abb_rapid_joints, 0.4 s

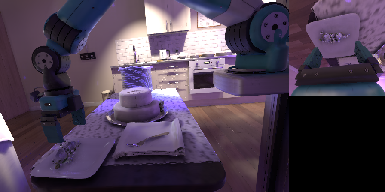R joints -7 51 89 0 40 13, 750 -36 91, 0 0 -100, -10 -99 0, 94. Torso joints 653. Camera 492 341 266, 9 -96 -25, -99 -7 -9
MoveAbsJ [-7.0,51.2,88.8,-0.1,39.9,12.9], vmax, fine, tool0;
g_MoveTo 94.0;
Set_torso [653.0];

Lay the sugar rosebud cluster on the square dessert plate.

MoveAbsJ [-0.6,39.7,103.1,-0.1,36.8,4.9], vmax, fine, tool0;
